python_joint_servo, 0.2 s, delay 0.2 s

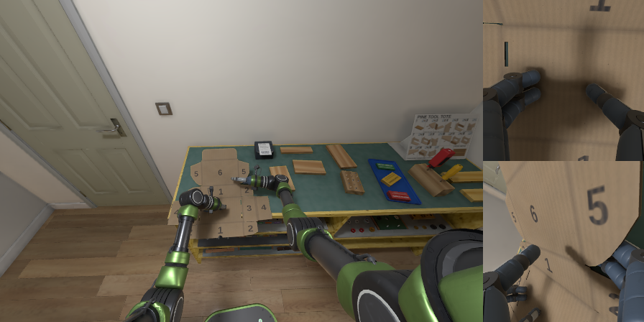R joints 7 32 40 96 -87 33, 720 -84 81, 56 71 -43, 34 -67 -66, 54, tips 0 -36 145, 12 37 146, -12 34 147. L joints -12 11 89 36 -80 86, 593 61 22, 35 1 -94, -13 -99 -6, 53, tips 0 35 146, 12 -35 146, -12 -35 147. Torso joints 682. Base. Camera 110 -13 840, 70 -10 -71, -15 -99 0
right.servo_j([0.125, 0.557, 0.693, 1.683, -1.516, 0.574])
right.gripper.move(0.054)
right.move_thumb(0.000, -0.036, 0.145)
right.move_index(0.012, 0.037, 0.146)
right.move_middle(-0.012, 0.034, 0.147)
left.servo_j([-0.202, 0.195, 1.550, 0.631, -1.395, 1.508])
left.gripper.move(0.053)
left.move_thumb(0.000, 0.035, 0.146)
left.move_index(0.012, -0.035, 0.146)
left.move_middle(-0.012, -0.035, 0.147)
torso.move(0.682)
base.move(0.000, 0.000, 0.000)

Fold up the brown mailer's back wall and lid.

right.servo_j([0.120, 0.474, 0.884, 1.466, -1.638, 0.439])
right.gripper.move(0.050)
right.move_index(0.012, 0.033, 0.146)
right.move_middle(-0.012, 0.028, 0.146)
left.servo_j([-0.201, 0.194, 1.510, 0.636, -1.365, 1.485])
left.gripper.move(0.058)
left.move_thumb(0.000, 0.041, 0.147)
left.move_middle(-0.012, -0.035, 0.148)
torso.move(0.681)
